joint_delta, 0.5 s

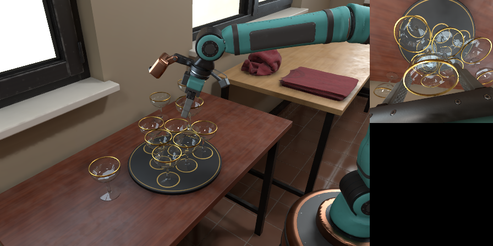R joints -44 0 99 -2 63 7, 542 452 976, 24 18 -95, -61 80 0, 89. Camera -98 1020 1428, 65 -56 -52, -66 -75 -1

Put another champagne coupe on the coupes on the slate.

R500500501500499500517
